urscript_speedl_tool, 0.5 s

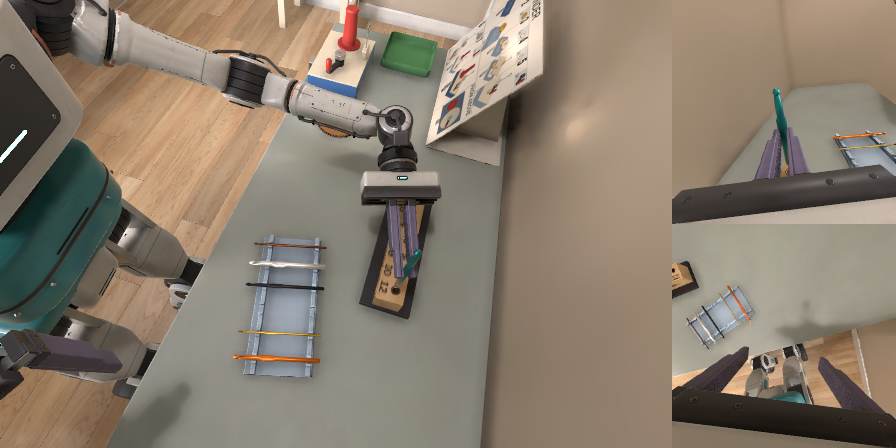R -266 423 5, 6 99 8, -67 10 -73, 128. L 148 528 215, 4 26 -96, -100 2 -4, 11. Base. Camera 678, 6 87 49, 100 -7 0

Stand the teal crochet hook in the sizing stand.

speedl(in_tool([0.000, 0.000, 0.000, 0.00, 0.00, 0.00]), a=5) # right
rq_move(0) # right
speedl(in_tool([-0.036, -0.006, 0.008, 0.02, 0.03, -0.04]), a=5) # left
rq_move(255) # left
set_base([0.000, 0.000, 0.000])
